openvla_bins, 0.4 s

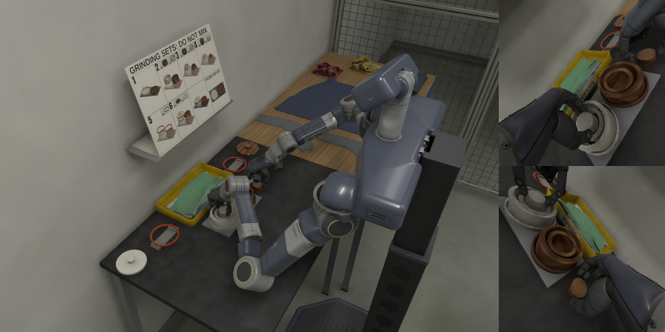R 29 73 1724, -1 78 63, -100 -6 6, 47, tips 15 16 124, 24 78 125, 6 77 125, -10 40 66, -22 39 59. L -96 160 1557, -1 77 63, 58 52 -63, 32, tips 15 -21 124, 24 -68 125, 7 -68 125, -10 -43 56, -22 -42 51. Base. Camera 1170, 1 -78 -63

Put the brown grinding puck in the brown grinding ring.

128 128 128 128 128 128 90 128 130 128 128 123 128 128 123 128 128 128 128 128 128 128 128 129 129 128 128 128 46 128 128 128 128 128 128 128 128 128 128 128 128 128 128 128 128 128 128
